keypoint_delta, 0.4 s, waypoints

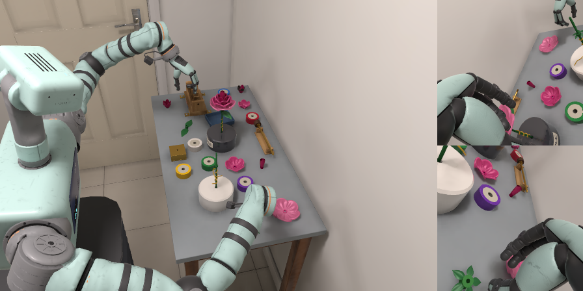R 133 868 664, 0 100 0, 32 0 95, 24, tips 12 21 104, 17 58 105, 4 58 105. L -104 652 1023, 0 100 0, -96 0 26, 34, tips 12 -10 106, 16 -71 107, 3 -43 93. Base. Camera 1754, 1 67 75, 100 -1 0

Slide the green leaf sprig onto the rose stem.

R500500500499500496501500504t500500500m499500500 L500500500475500507525500493t501521497i496482497m502507470 B500500500
